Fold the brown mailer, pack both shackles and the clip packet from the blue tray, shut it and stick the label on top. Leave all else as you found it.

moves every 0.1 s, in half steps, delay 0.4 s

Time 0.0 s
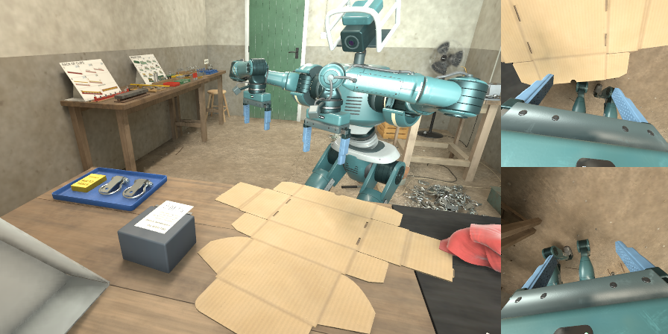C524 R508581533501600500437500578110e489536605 L552577445500600501436500577110e624532425

hold
R500496500 L500496500
R500488500e500488500 L500488500e500488500
R500474500e500472500 L500474500e500474500
R500462500e500460500 L500462500e500460500
R500452500e500456500 L500452500e500454500
R500446500e500452498 L500446500e500452500
R500446500e500452498 L500446500e500452500
R500450500e500452500 L500450500e500452500
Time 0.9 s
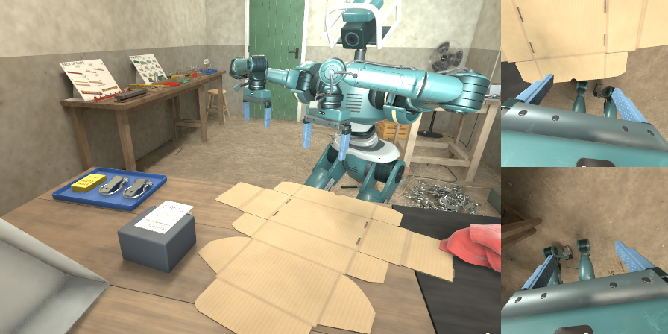C524 R508576533501600500437500578110e489531605 L552572445500600500436500577110e624527425

R500454500e500454500 L500454500e500452500
R500454500e500452500 L500454500e500452500
R500454500e500452500 L500454500e500454500
R500454500e500452500 L500454500e500454500
R500454500e500454500 L500454500e500454500
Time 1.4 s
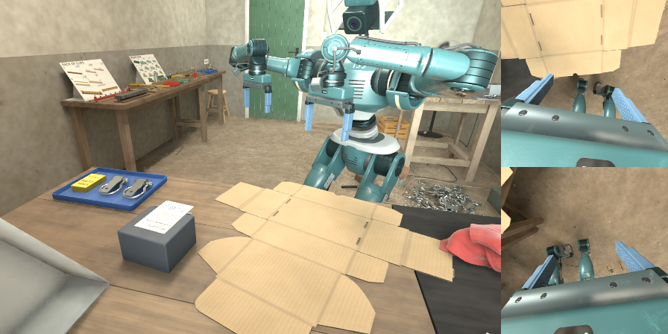C524 R508563533501600500437500578110e489519605 L552559445501600500436500577110e624514425

R500454500e500454500 L500454500e500454500
R500456500e500456500 L500456500e500454500
R500456500e500456500 L500456500e500454500
R500460500e500456500 L500460500e500456500
R500468500e500460502 L500468500e500460498
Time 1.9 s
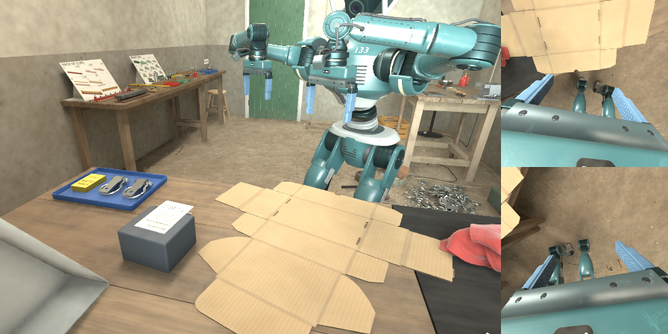C524 R508551533501600500437500578110e489507605 L552546445501600500436500577110e624502425

R500482500e500474502 L500482500e500476498
hold
hold
hold
hold
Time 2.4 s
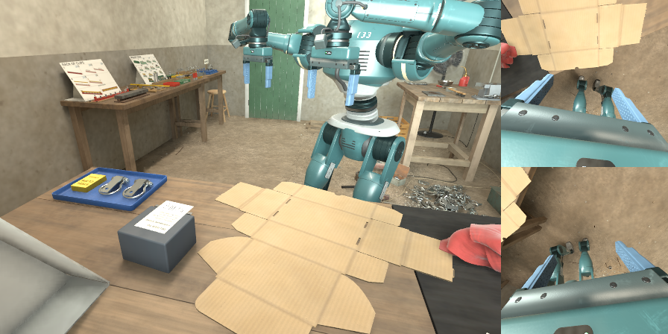C524 R508542533501600500437500578110e489496605 L552537445500600500436500577110e624492425

hold
B502502503
B511507511
B523515524
B536523538
B544529548
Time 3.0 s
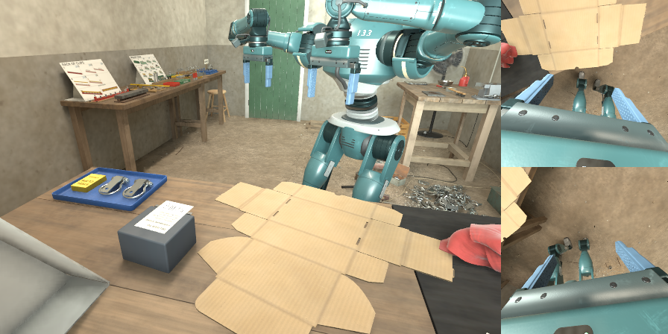C524 R508542533501600500437500578110e489496605 L552537445500600500436500577110e625492425

B550533553
B551535555
B548533552
B542529546
B533522536
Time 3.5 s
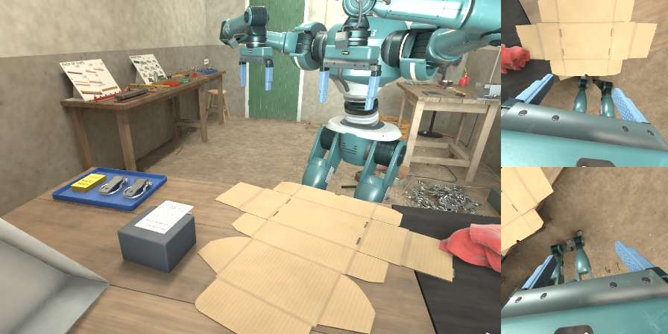C524 R505542503501600500428500570110e477496567 L560538421500600500428500569110e636492407

B521514523
hold
hold
hold
hold
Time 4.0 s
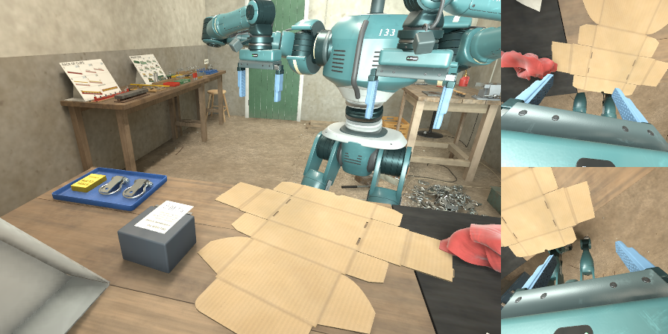C524 R508542461501600501418500557110e470496523 L576538388500600501417500556110e651492389

hold
hold
hold
hold
R504500500500502498500
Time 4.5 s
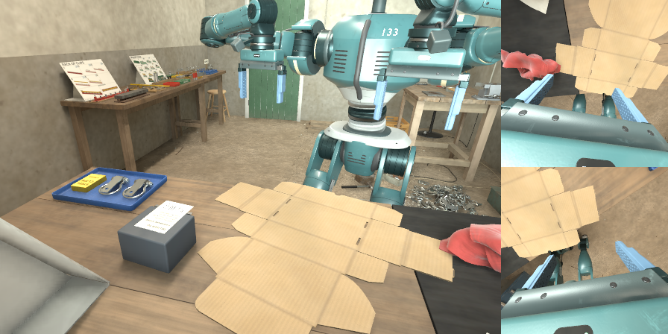C524 R509542460501600500417500556110e470496524 L577537388500600501417500556110e651492389

R514500498499504492500
R528500498498510486500
R542498497499516478500e500496502
R558496497500522470500e500498502
R572490495501528462500e500500502
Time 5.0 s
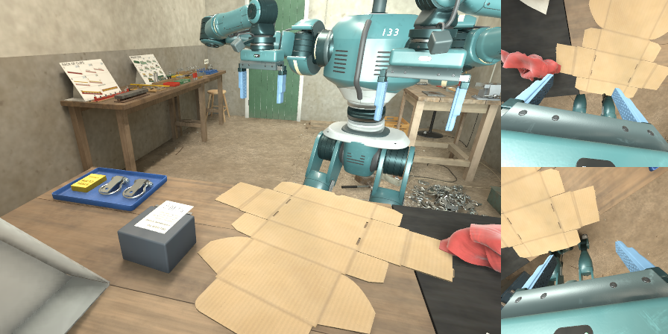C524 R509542460502600500418501557110e470497523 L577537388500600501417500556110e651492389

R584482495504534455500e499502504
R594470494509540446500e499502504
R600458493515546440500e499504506
R604444491522552435500e499504506
R601426485531558430500e499502506
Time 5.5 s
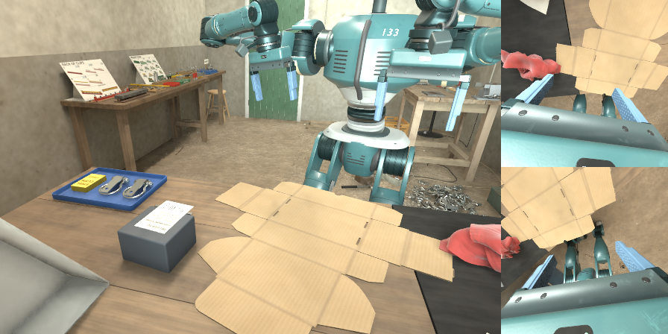C524 R523540459527596498433520571110e470496524 L577537388500600501417500556110e651492389

R594410480541560424500e499500506
R583398473550562419500e499504506
R566388463562564416500e497506508
R547384454571564410500e500506504
R523384445579560409500e499506506
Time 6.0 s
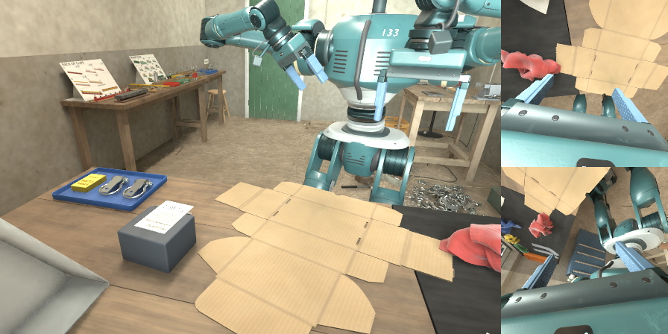C524 R549526456572569491487526596110e470497524 L577537388500600501417500556110e651492389

R500394436587558406500e499506508
R479408426593554406500e499504506
R460430422595550405500
R446452420597546405500
R434478424597544405500
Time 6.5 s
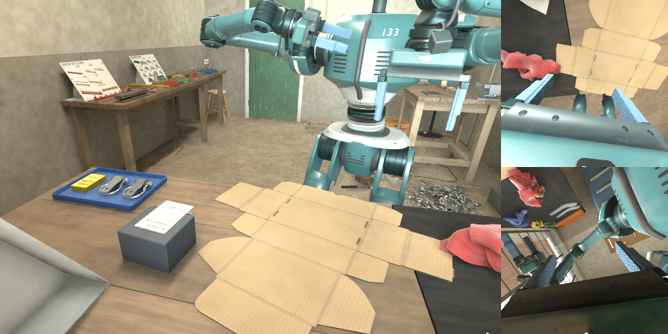C524 R562498445593515468536455582110e470497525 L577537388500600501417500556110e651492389

R431504430595542407500
R430528442592540412500
R436546454586536417500
R443558467581536421500
R451568480576534428500
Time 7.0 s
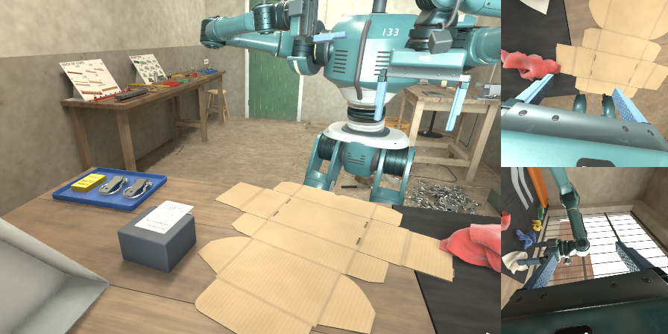C524 R549485425570489429487401502110e470498526 L577537388500600501417500556110e651492389

R461572491571532437500
R468572502563528444500
R477566509556526451500
R483558512549524460500
R490548513540520469500
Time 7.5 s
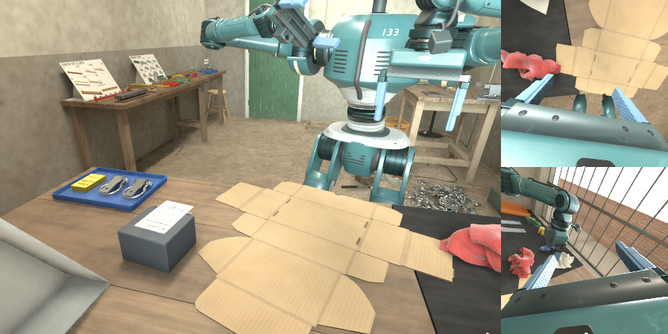C524 R534499416541512409422453459110e470498528 L577537388500600501417500556110e651492389

R494538513531514476500
R496528513522510483500
R497516508513506490500
hold
hold
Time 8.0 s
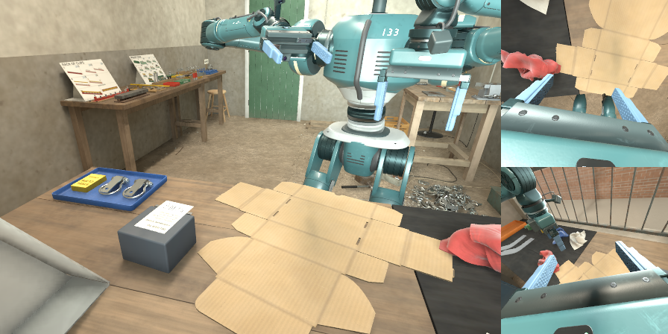C524 R529514419531539413405504468110e470499528 L577537388500600501417500556110e651492389

R500500498500500500500
hold
R500502498502502498460 L500502504500498500460
R499528494516520484460 L496520529500486500460
R499558490534540464460 L491542558500472500460
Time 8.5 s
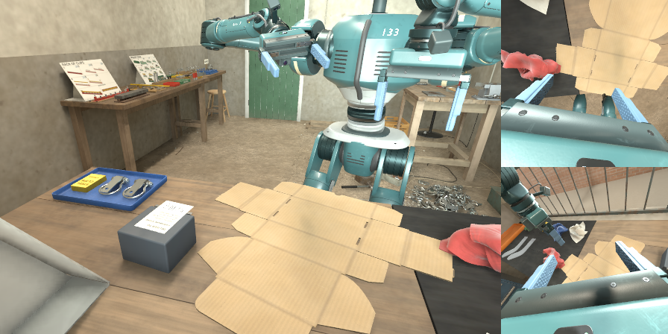C524 R529517420530544415405513473110e470499528 L577537388500600501417500556110e651492389

R500578486542552452460 L487554574500464500460
R500580484544556452460 L486556578500460500460
R502580486544556452460 L488556580500460500460
R502580488544556452460e511514440 L488556580500462502460
R503580490544556450460 L488554578500462502460e465510496
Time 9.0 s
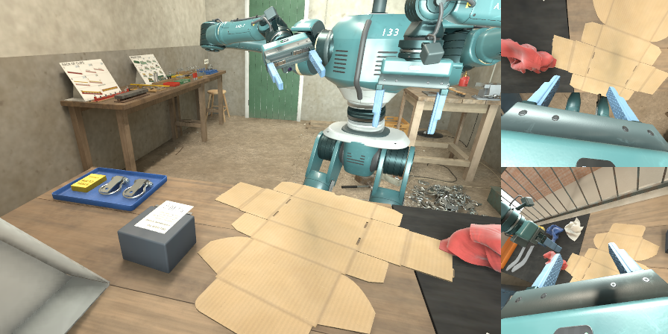C524 R529527418521555419407536500077e470501521 L575544397500600500409500541079e650494389

R503576490544556452460 L488554578502460500460e455508498
R505576491544554452460 L488554578502460500460e446510501
R507578491542554450500 L488558578500460500466
R509576489542556450500 L488554578500462502500
R509574489544556452500 L488554578500462502500
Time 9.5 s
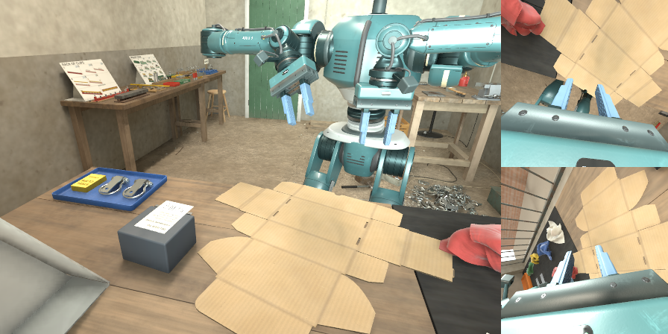C524 R529548415512577438444557560032e473505505 L572559418500600500400500507034e641497388

R511574489544554452500 L488554578500460500500
R509570491540552453500 L487554576500462500500
R507554493532540464500 L491542560500470500500
R505532495521526477500 L495526537500480502500
R505520495514518484500 L497516523500486502500
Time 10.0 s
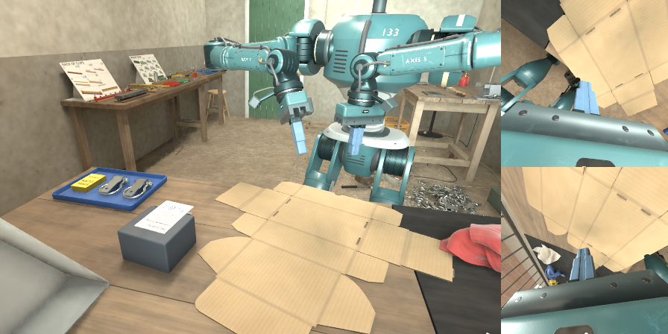C524 R532568413524590463505537593000e477516495 L569573438500600500404500472000e624503389

R503522496512518486500 L497518525502490500500e487556508
R501522496510516487500 L495518525500490500500e503628512
R503522496512516486500 L497518525500490500500e513666527
R503526496514518484500 L499524522500486500500e518666546
R505546495521528475500 L496546531500482500500e517666570
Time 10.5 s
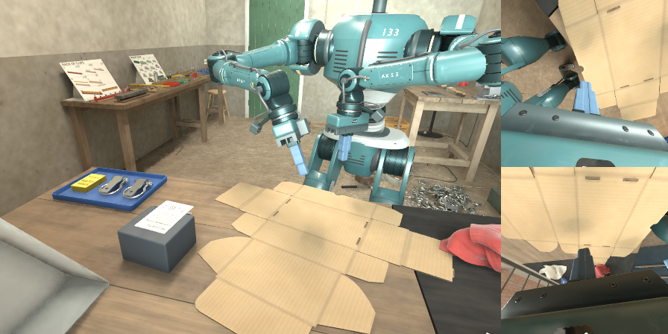C524 R533577412536589474536513592000e480523493 L567581449500600500411500455000e614512392

R505566493525532471500 L494564535498480500500e518646580
R503574494516520482500 L497568527498488500500e517592558
R501564496505508493500 L500556514e515538526
R500544498 L500538504
R500520498 L500518502
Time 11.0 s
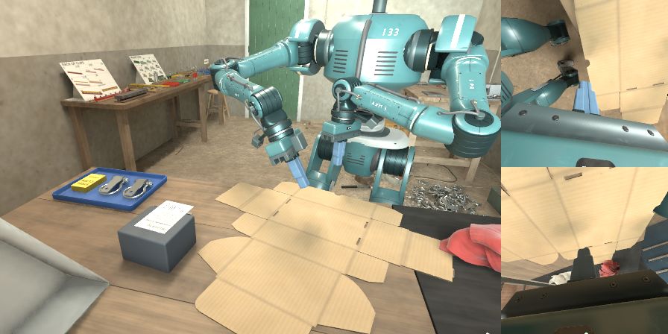C524 R534588411547586479555490583000e483530491 L566590456500600500418501443000e618553405

hold
R500502500 L500500500
hold
hold
R498524502 L498522498
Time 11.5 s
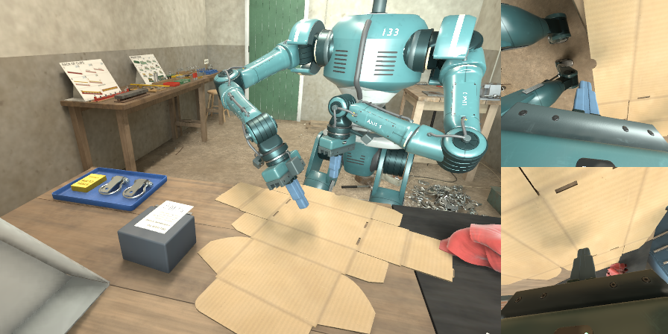C524 R535598410549585480557486581000e485535491 L566598458500600500419500442000e621558409

R498548502 L498544496
R498556502 L500552496
R500546500e511516495 L500544498
R500538500 L500538498
R500530498 L497528494
R498518500 L493516489
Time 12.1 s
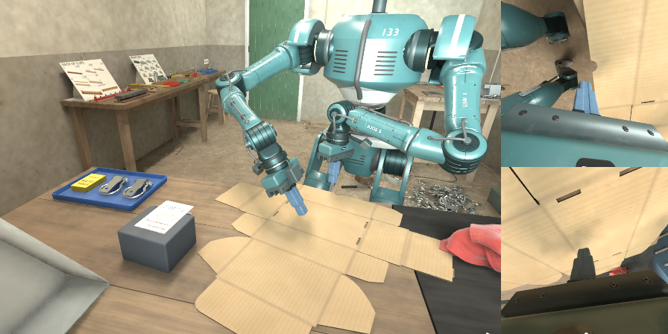C524 R535605410549585480557486581000e487539491 L565605458500600500419500442000e623560410

R498516500500500502500 L490504485
L490490485
L493478489
L492464487e488484487
L490454485496498502500e486480484
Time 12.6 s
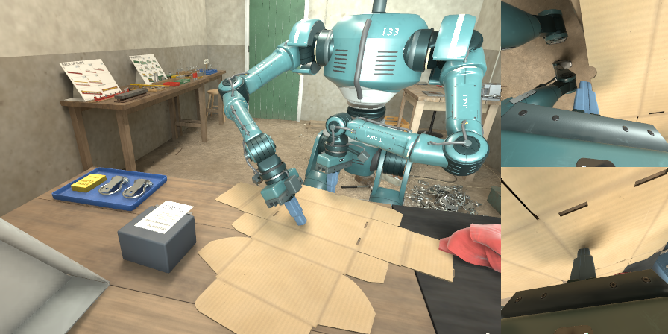C524 R535610410549584479557486581000e488541490 L564611456500600500419500442000e624561411

L485448478487498508500
R503516506 L480446472478500515500
L475450463472500518500
L470456457470500520500
L468464454470500520500
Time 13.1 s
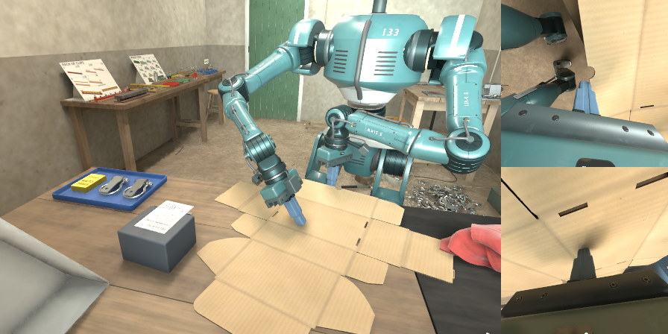C524 R534610410549584478557488581000e488541490 L563603454499600498419498442000e622558408

L468472452472500518500e486472486
L463488442476500515500e494472483
L458504435479500513500e502478484
L460518435485500510500e508486487
L462526436491500507500e509488489
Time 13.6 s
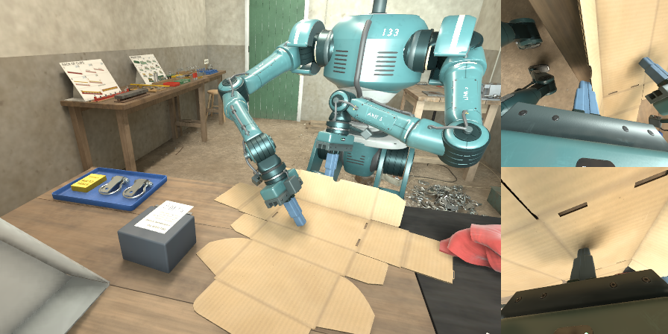C524 R534610409549585478557488581000e488541490 L557593445484595474421472445000e617552405

L467532444
L472540451498500500500e513514504
L479546462e516530514
L487546473e517538520
L492546481e517538522
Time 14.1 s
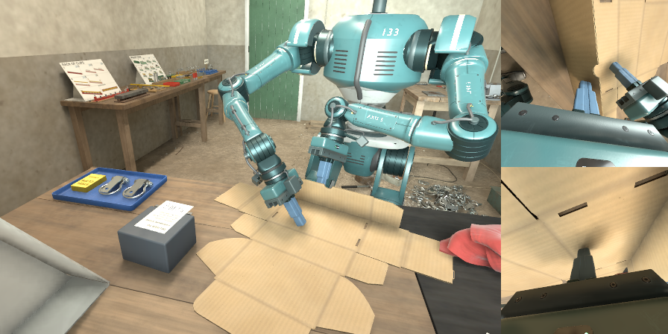C524 R534610409549585478557488581000e488541490 L547596430476590463424459449000e618548402

L494552483e512530519
L496548486
hold
hold
hold
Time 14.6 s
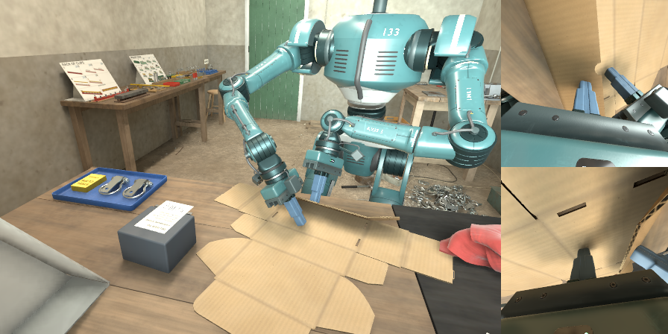C524 R534610410548585478558488581000e488541490 L544602425476589461424458450000e621555406

hold
hold
hold
hold
hold
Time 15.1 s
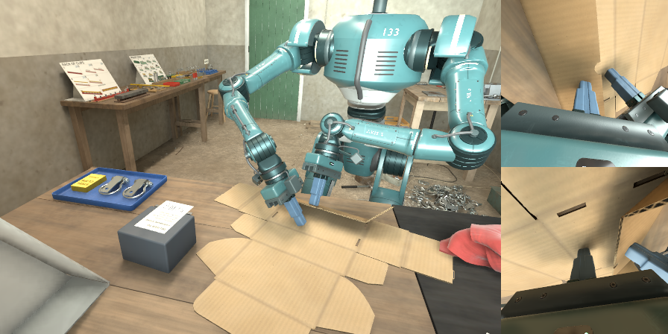C524 R534610410548585478558488581000e488541490 L544604424475589462424458450000e622555406

hold
hold
hold
hold
hold
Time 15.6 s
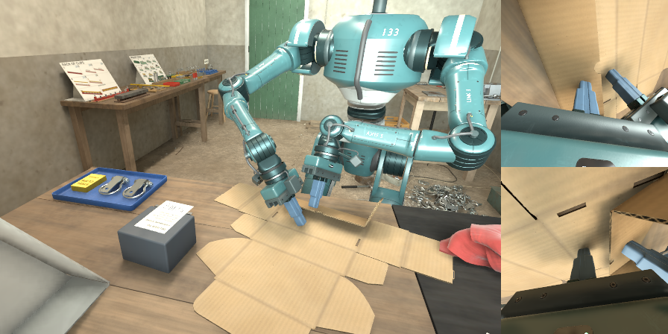C524 R534610410549585478557488581000e488541490 L543605424475589462424458450000e622556406

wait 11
L511486509
L521454526
L534440548503500496500e494494497
R501506506 L542444563509500495500e490498503
R501468506 L542440563522500485500e486498504
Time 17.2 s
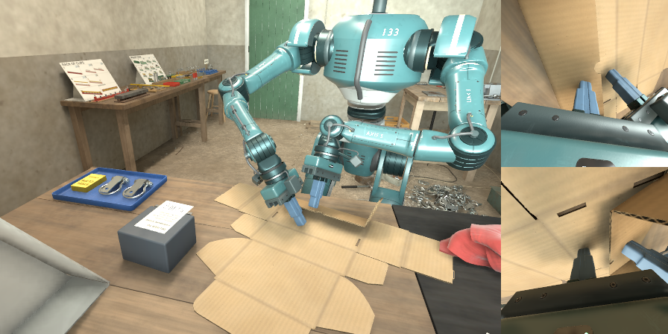C524 R534610410549585478557488581000e488541490 L544603424476590463424459450000e622555406

R500420504 L542432549533498478540e488494501
R498386502 L558442513532494480540e521494489
R496388515500498502540 L580466478523490487540e564496478
R494416549504492516540 L595486456515488492538e597494474
R491448586506486530540 L596494450513488494500e612488476
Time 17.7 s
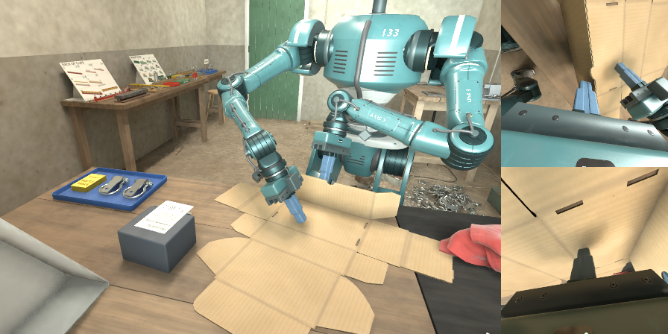C524 R534602410549585479557487581000e486537491 L554588437485596476421473445003e620554406

R490480612509482537539 L596500448511488495500
R487498621509480541500 L596500446509488495500
R487506621509480541500 L596500446509488495500
R487508621509480539500 L590500448509488495500
R486506617509482537500e486472532 L558500466
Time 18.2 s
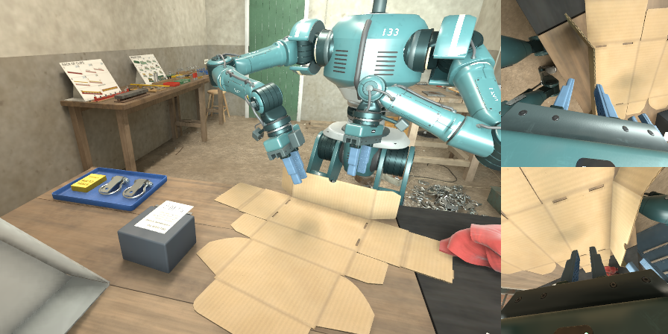C524 R532583425534593485552494585029e477523498 L577583427493599490425488434048e644552400

R487504604506484535500 L521500487502498498500
R491504570505488526500 L500500500
R496504535
R499502510502498504500
R499502504
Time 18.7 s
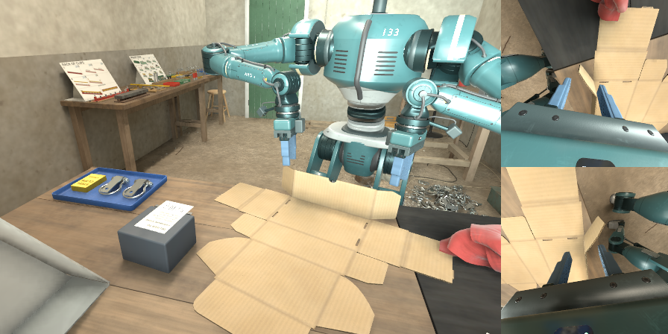C524 R529584455503600494538505592050e472516508 L594583418497600495430494429050e666545401

hold
hold
hold
hold
R502524502500500500496 L500522502500500500496
R504546503500500500490 L500544502500500500490
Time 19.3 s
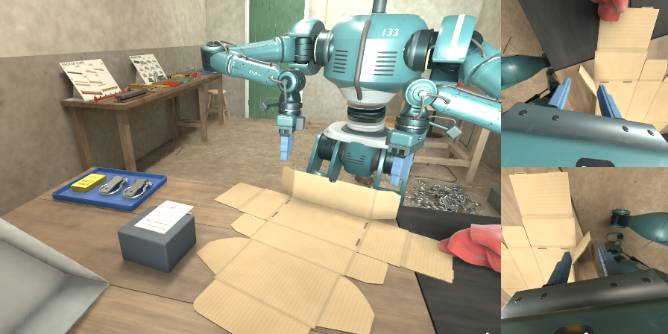C524 R528584460497600495535505594050e472515508 L594583418497600495430495429050e666546401

R504554501 L500554502
R500548498500500500460 L500548498500500500460
R489536493 L499536488
R480524488 L497524476
R473510479 L492512465e503490494
R472508471 L483512458
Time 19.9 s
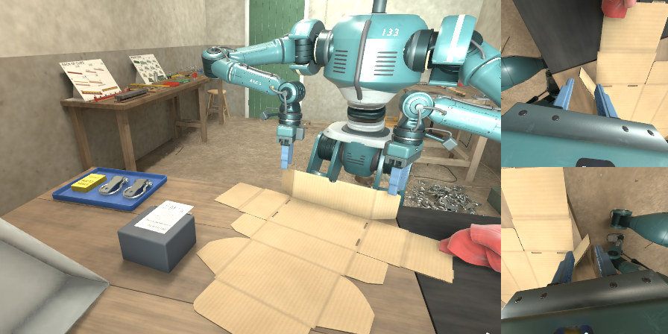C524 R529594460497600496535505594031e473521508 L594592418497600495430495429031e668548403

R474504467500500500500e501492492 L479508462
R479508476 L486514471
R486510488 L496516484
hold
hold
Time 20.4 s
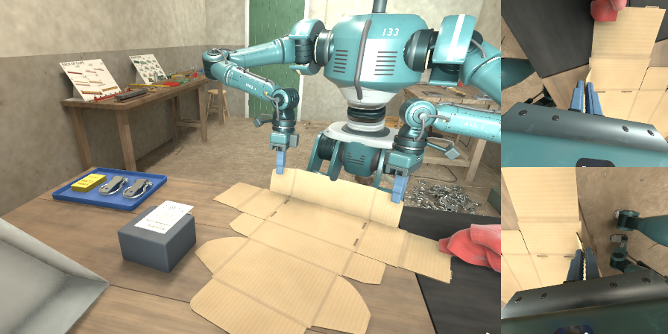C524 R523595454497600493535507593004e473520508 L591593410496600495431493428004e667547402

hold
R491510493504482503500 L499516494499520494500
R488510481505462505500 L490516485499540494500
R486510468505438505500 L479516478499564492500
R487508457503422508500e510486465 L469516476499582490500
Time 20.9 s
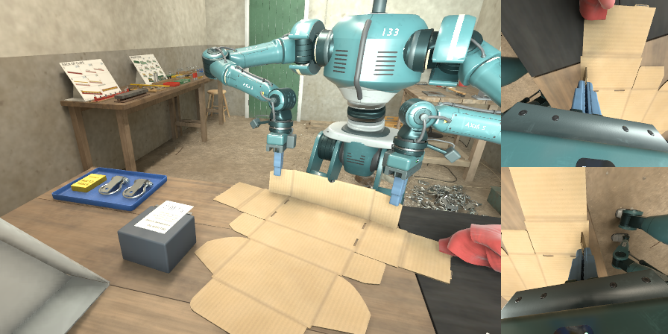C524 R522595452498600494535506593002e473520508 L589593408495600495431493428002e666547401

R490508449501408510500e514480454 L459516477497596490500
R495506442499400510500 L451514482495602493500
R503506443499396508500 L450514488495604495500
R512504448499394506500 L449512494495606495500
R519502455497394506500e521490459 L450510500495606495500e448484486
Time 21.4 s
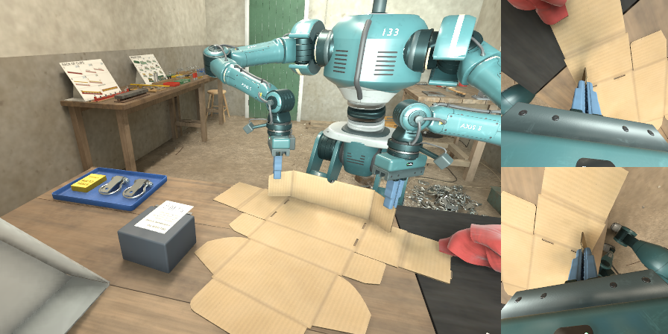C524 R520595444499600497479503598002e475517500 L582593403497600496403496478002e658545398

R524502463497394506500e520488463 L453508508496606497500e452482488
R529502470495394507500e516490470 L460510517494606499500e465484492
R533502478489396507500e512490480 L465510523490606503500
R531502486483400506500 L473510524489600511500
R528502495478406503500 L481510523490594517500
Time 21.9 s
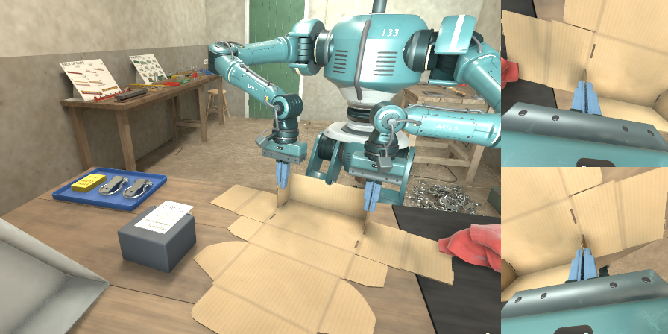C524 R524596432498600497409499541002e481515488 L569593403497600496424500565002e645541394

R522504499478418501500 L489512522492584519500
R517506504482428498500 L494514519496574517500
R511506505488442498500e492498515 L498514514497558510500
R504506503492458499500 L499514508499544506500
R500506502494476503500 L500514502498526502500
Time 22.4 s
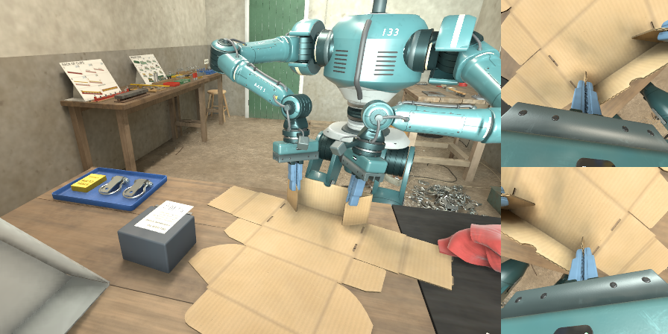C524 R532595430505599484409498459003e481514488 L562593410483599497497502600003e644539393

L504514498498512500500
R496508500498494502500 L501514494
hold
hold
R487506494500526504500 L500514482496474497500
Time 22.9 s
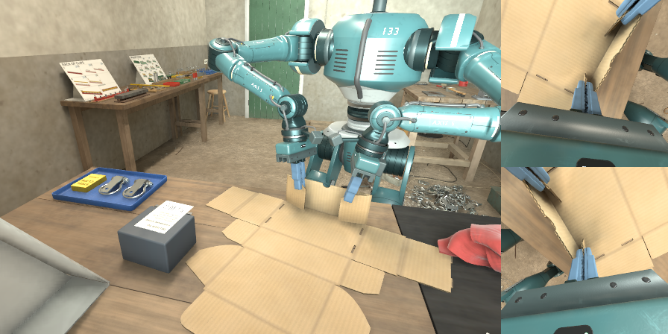C524 R535595431512597481425497434003e480513490 L562593413478597504528503596003e647537393

R476506487505558507500 L498512468495442493500
R462504485513586508500e513502478 L503512457498416484500
R454504488521600507521e517496472 L508510453501400478521
R449502494523608503500 L518508453505394479500e472508502
R452500502518606498500 L521500459508394487500e488504501
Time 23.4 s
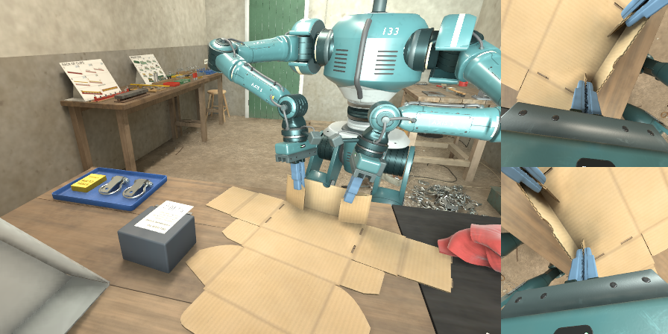C524 R533595429508598481414497448003e480514490 L561593411479598499509503600003e646538393

R461496509509596495500 L524496467507404495500
R467492512503580496500 L523494477504420500500
R481462508500548498500 L517466488500452500500
R494432497500518500476 L509436491500482500476
R493440457 L502438468
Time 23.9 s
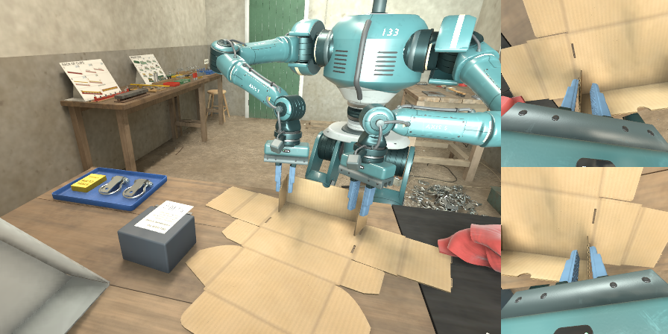C524 R522595428497600495406499535024e481514488 L566594400496600495428501570024e642541394

R483472415504498498500 L502466433504502500500
R476500390e548508432 L500492407
R474514386504500498500e561514424 L499504397504500498500
R475524394504500498500 L500508401
R478534404504500498500 L498510404502500498500
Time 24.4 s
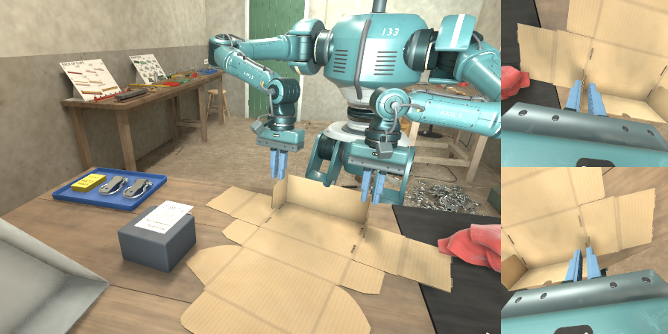C524 R518585421498600496416500554001e482511486 L568583392498600496415500553005e644537392

R483556430 L499522409502500498500
R491578457 L499536411502500498500
R494566481 L500552436
R497532494 L499564464
L500556486
